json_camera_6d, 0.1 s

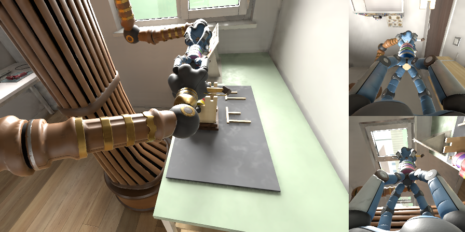R 66 -180 595, 17 -68 71, -67 45 59, 25, tips 0 -21 179, 22 -1 178, 1 24 179, -22 0 179. L 93 -291 709, -17 69 -71, 77 54 34, 16, tips 0 17 178, 18 0 179, 1 -18 178, -17 -1 179. Base. Camera 602, -11 -74 -66
{"right": {"position": [0.066, -0.180, 0.595], "rotation": [0.727, 0.572, 0.379, -0.666, 0.453, 0.593], "gripper": 0.025, "thumb": [0.000, -0.021, 0.179], "index": [0.022, -0.001, 0.178], "middle": [0.001, 0.024, 0.179], "ring": [-0.022, 0.000, 0.179]}, "left": {"position": [0.093, -0.291, 0.709], "rotation": [-0.614, 0.487, 0.621, 0.771, 0.541, 0.337], "gripper": 0.016, "thumb": [0.000, 0.017, 0.178], "index": [0.018, 0.000, 0.179], "middle": [0.001, -0.018, 0.178], "ring": [-0.017, -0.001, 0.179]}, "base": [0.000, 0.000, 0.000]}

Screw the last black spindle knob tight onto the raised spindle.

{"right": {"position": [0.066, -0.180, 0.595], "rotation": [0.727, 0.573, 0.379, -0.666, 0.453, 0.592], "gripper": 0.039, "thumb": [0.000, -0.031, 0.179], "index": [0.031, 0.000, 0.178], "middle": [0.000, 0.033, 0.179], "ring": [-0.031, 0.000, 0.179]}, "left": {"position": [0.093, -0.291, 0.708], "rotation": [-0.613, 0.489, 0.621, 0.771, 0.541, 0.335], "gripper": 0.001, "thumb": [-0.001, 0.002, 0.169], "index": [-0.006, 0.002, 0.164], "middle": [0.002, 0.003, 0.165], "ring": [0.006, -0.002, 0.164]}, "base": [0.000, 0.000, 0.000]}
